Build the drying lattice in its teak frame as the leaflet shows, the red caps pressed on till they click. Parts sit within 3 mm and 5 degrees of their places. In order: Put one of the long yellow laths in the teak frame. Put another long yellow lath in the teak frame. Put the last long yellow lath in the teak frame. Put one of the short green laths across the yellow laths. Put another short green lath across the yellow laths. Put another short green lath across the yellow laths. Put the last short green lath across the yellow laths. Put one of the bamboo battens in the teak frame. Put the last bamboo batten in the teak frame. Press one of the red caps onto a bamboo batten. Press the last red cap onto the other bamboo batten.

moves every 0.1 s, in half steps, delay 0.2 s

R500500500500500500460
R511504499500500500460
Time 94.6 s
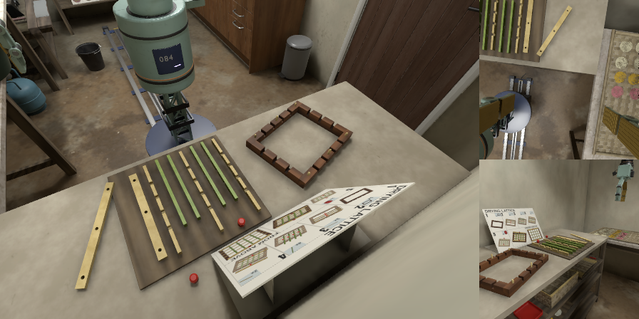C553 R356587363500600500414500450176e385420442

R527512499500500500460
R554522499500500500460
R579532499500500500460
R596540497500500500460
R605544497500500500460
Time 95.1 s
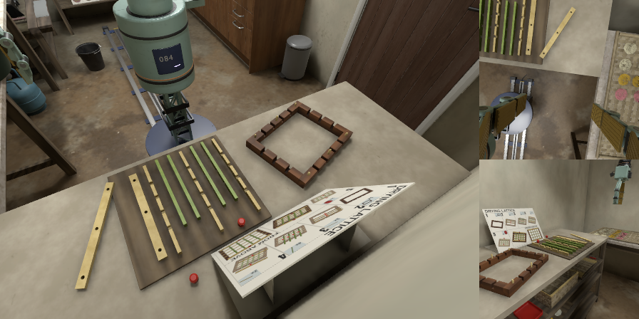C553 R363591363500600500413500450132e388420440

R607546498499500498460
R608544499499500498460
R607544498498500496460
R609544497500498496460
R609546497500498496470
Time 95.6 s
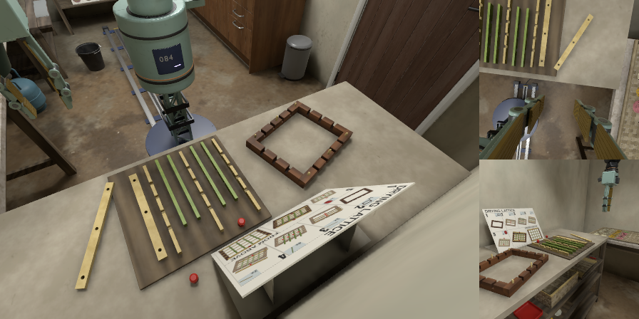C553 R393603363498600500413498450053e403423431

R609546497
R608544499
R607544498
R609546497
R609546497
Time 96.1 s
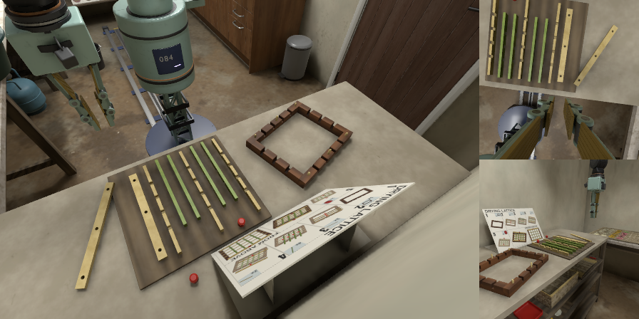C553 R418614362498600501414499450023e415428424

R609546497
R607544498
R609546497
R609546497
R608544495
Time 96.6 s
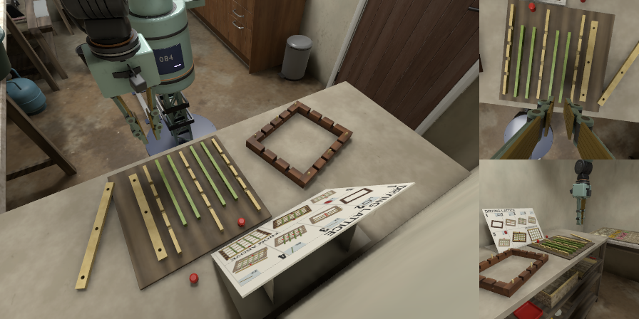C553 R445625362498600501414499450023e433435415

R609544497
R609544497
R609546497
R606548496
R605548497
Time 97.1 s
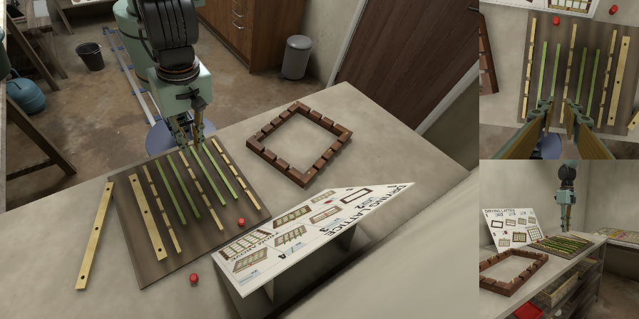C553 R473637361498600501414499450023e454445410

R597550496
R587552497
R566550497
R540544499
R517528498
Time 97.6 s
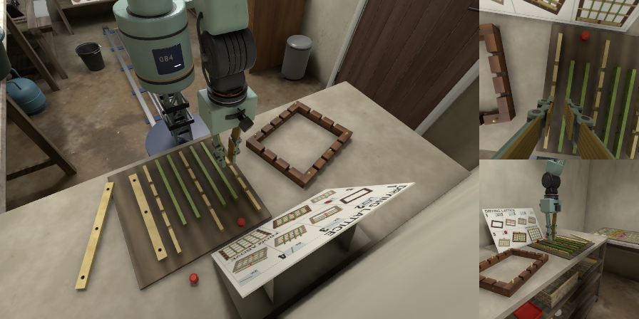C553 R497650361498600501414499449023e473458406

R504514498
hold
hold
R500502500
R500514500
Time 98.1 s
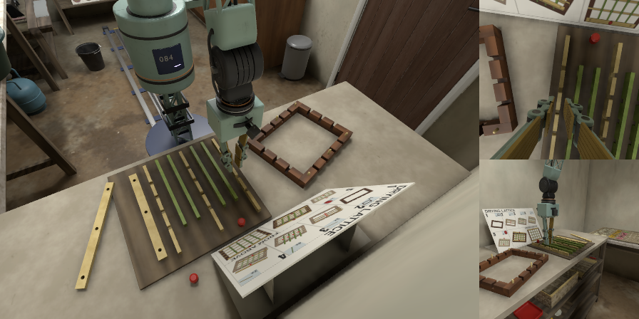C553 R501655360500600500414500449023e477463403

R500530500499500498500
R500542500
R498544501
R500530500
R500514500
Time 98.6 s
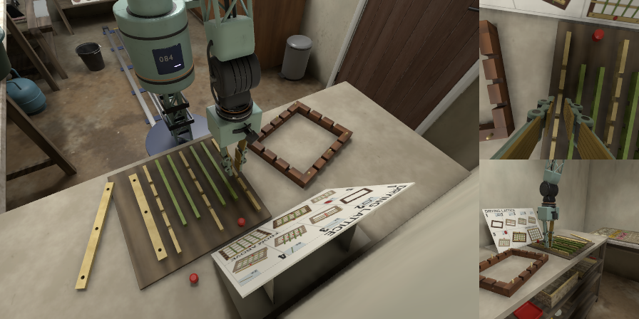C553 R501661361500600500414500449023e478467401

R500502500
hold
hold
R500500500500500500478
hold
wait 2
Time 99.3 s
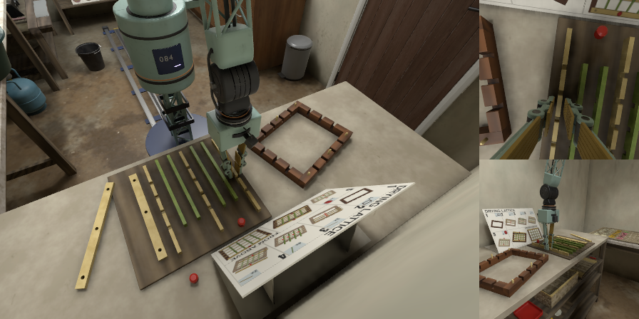C553 R501664361501600500414500449023e479470399

hold
hold
R500496500
R500482500
R501462502
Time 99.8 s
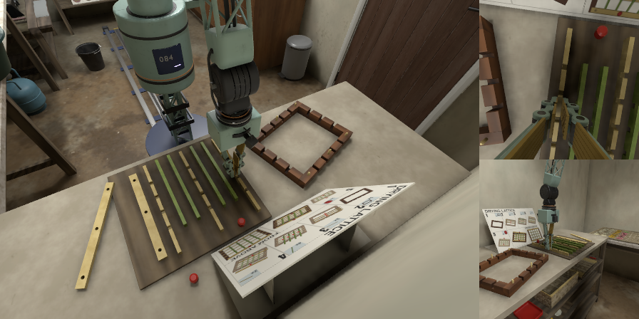C553 R501664361501600500414500449009e479470399

R504436503500502500500
R512420505500506500500
R536432513503518501500
R561460525503530501500
R577488530501538502500
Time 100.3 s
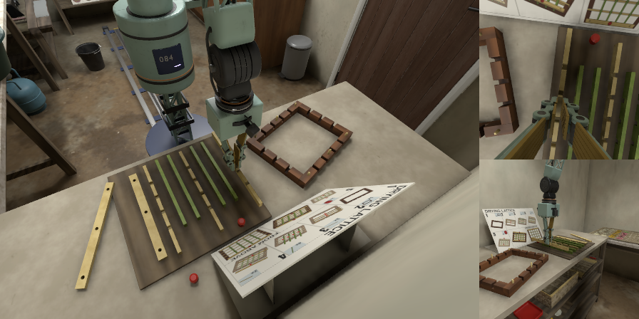C553 R502652361501600499413501451009e477461405

R580496532500540500500
R580502532502540499500
R580502532501540497500
R580502532501540497500
R579502533501538497500
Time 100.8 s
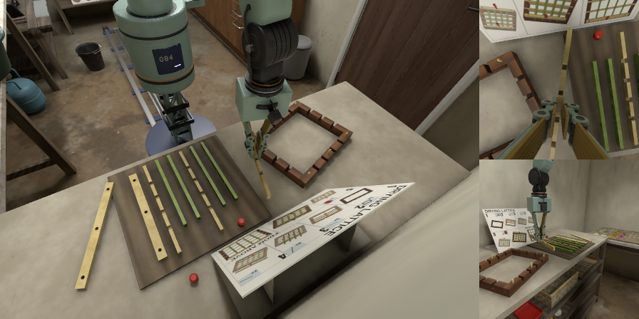C553 R519647368499600499402499481009e487459414

R578502531501538497500
R578502531501540497500
R579502533501540497500
R580502532501540497500
R579502533501540497500
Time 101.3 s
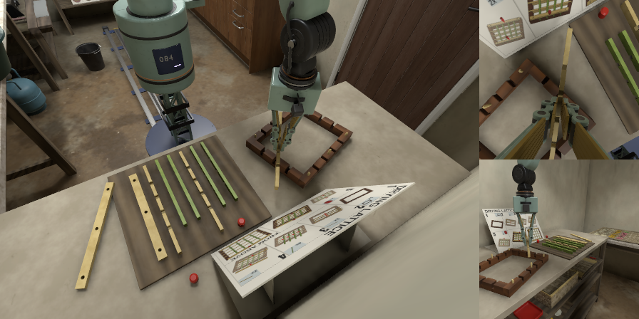C553 R540648377499600500401499517009e500461421

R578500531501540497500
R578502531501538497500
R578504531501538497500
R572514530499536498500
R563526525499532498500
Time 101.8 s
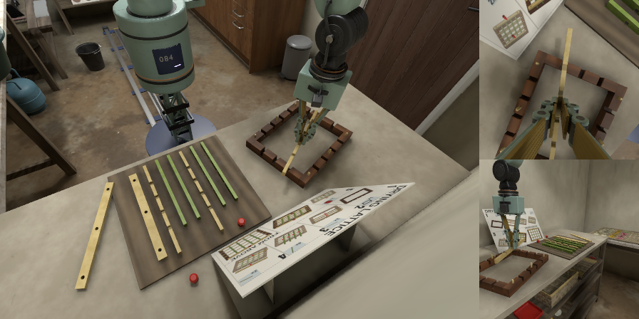C553 R560648385499600500414499551009e511465429

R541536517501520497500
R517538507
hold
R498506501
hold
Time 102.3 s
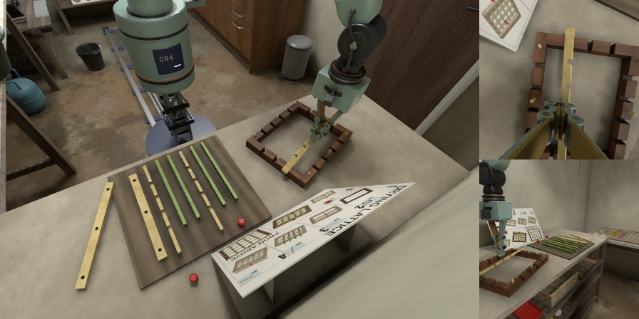C553 R573655390499600500428499569000e521473432

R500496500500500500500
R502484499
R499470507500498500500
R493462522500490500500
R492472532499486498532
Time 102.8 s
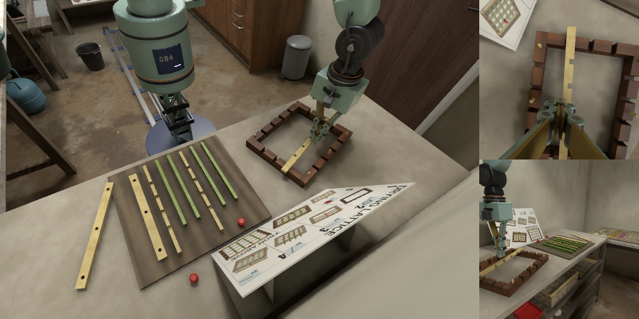C553 R573654390499600500427499569000e521472432

R495496525499490498500
R496514514500494500500
R498514505
hold
hold
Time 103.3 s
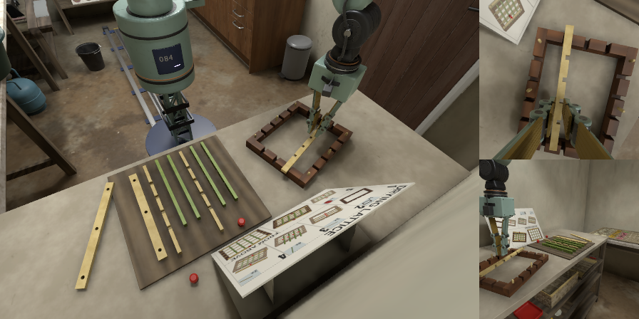C553 R571651396500600499422501562031e519468435

hold
hold
hold
R499512498
R499526498
R500536500
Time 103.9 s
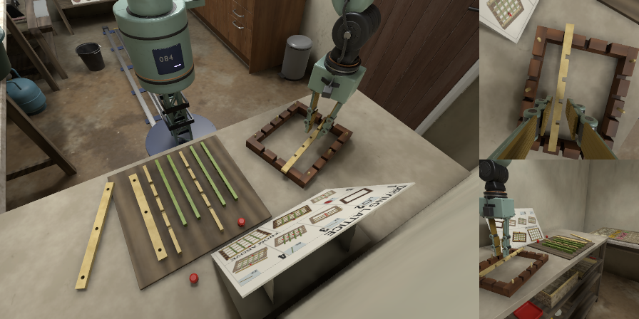C553 R571651396500600500422500562032e519468435

R500536500500502500500
R500524500
R500512500500500500500
R500504500
hold
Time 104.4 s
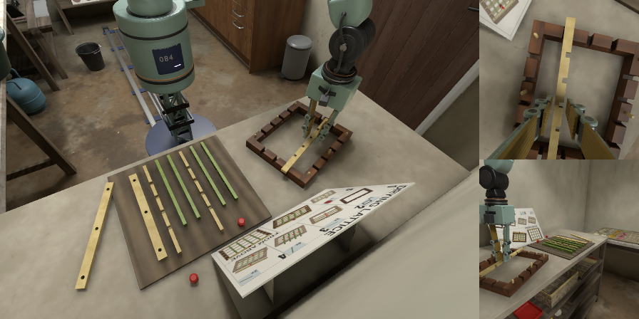C553 R571658396500600500422500563032e522473433

R500500500500500500468
R500498500
hold
hold
R500498500
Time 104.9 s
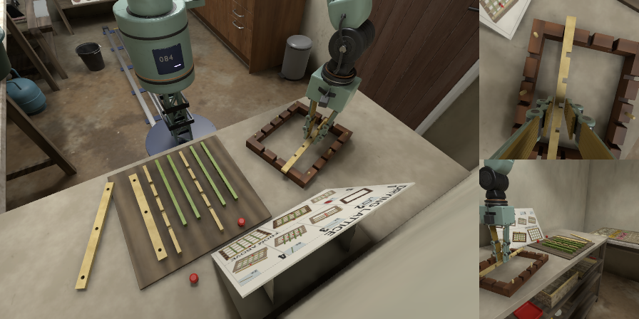C553 R571658396500600500422500563020e522473433

R500484500
R500464500
R498436501499496503500
R495424503499488507500
R491440505501478515500
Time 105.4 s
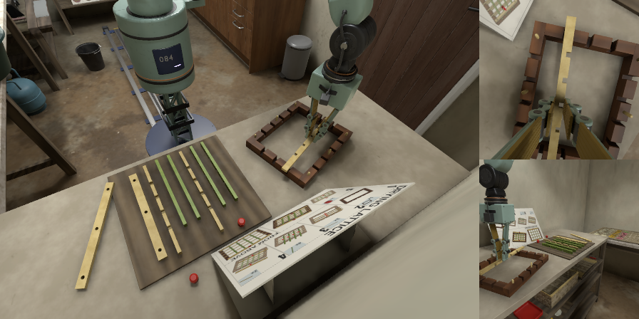C553 R571655396500600500422500563019e521471434

R488472504500472521500
R488496504499468523500
R488500507499466523500
R486500507499466523500
R487500505497466524500
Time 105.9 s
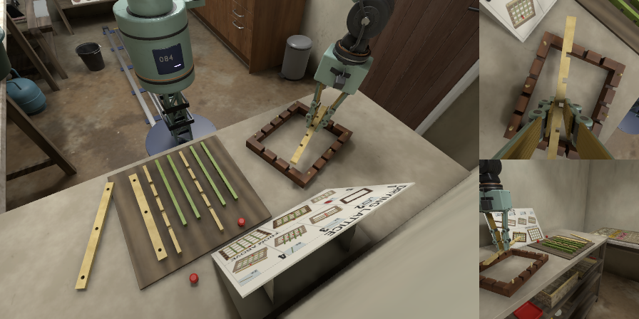C553 R569643397488599498411490544019e521466440

R487500505496466522500
R487500505496466522500
R486502507496464522500
R486502507497464524500
R486500507497466524500
